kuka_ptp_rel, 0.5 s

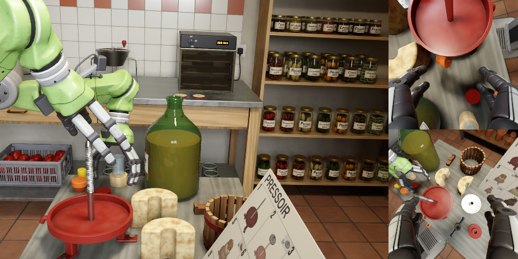R joints -11 19 30 86 148 141 -167, 596 -1 311, 30 43 -85, 74 -67 -8, 126, tips 18 -74 147, 18 74 147, -18 74 147, -18 -74 147. L joints 18 9 40 48 66 -131 26, 541 263 98, -2 -33 -94, -99 12 -3, 100, tips 18 58 147, 18 -58 146, -18 -57 147, -18 58 146. Torso joints 722. Camera 838 -675 564, -8 95 -31, 99 10 5

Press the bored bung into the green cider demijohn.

R: PTP_REL {A1 -0.02, A2 -0.09, A3 0.08, A4 0.10, A5 -0.09, A6 0.10, A7 -0.04}
L: PTP_REL {A1 -2.68, A2 8.15, A3 -5.82, A4 -3.86, A5 -6.01, A6 1.25, A7 -7.56}
